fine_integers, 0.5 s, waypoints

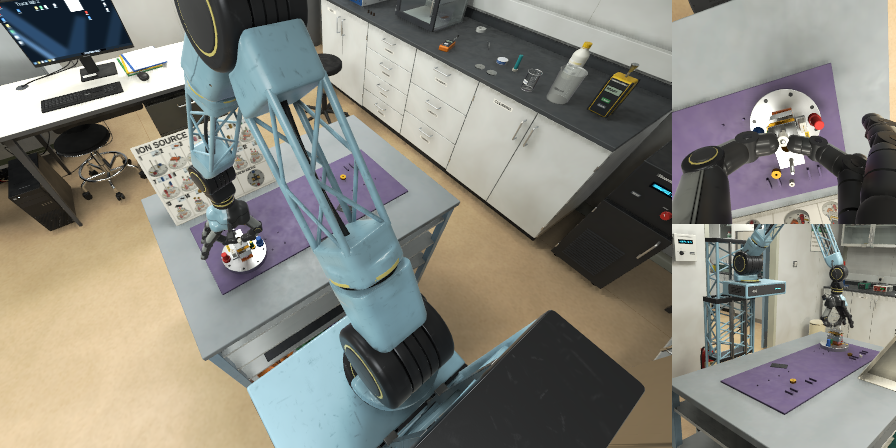R 614 89 119, -3 3 -100, 36 93 2, 8, tips 0 -18 158, 30 107 170, 0 13 160, -30 106 170. Base. Camera 1 160 913, 49 -36 -80, -59 -81 0
61433,8869,11945,-5661,-30513,-359,817,0,-1819,15759,3034,10664,16995,0,1328,15973,-3034,10644,17000,0,0,0

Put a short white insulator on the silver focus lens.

61433,8869,10945,-5658,-30525,-362,1041,0,-1885,15786,3034,10655,17004,0,1409,16012,-3034,10654,16991,1,7,7
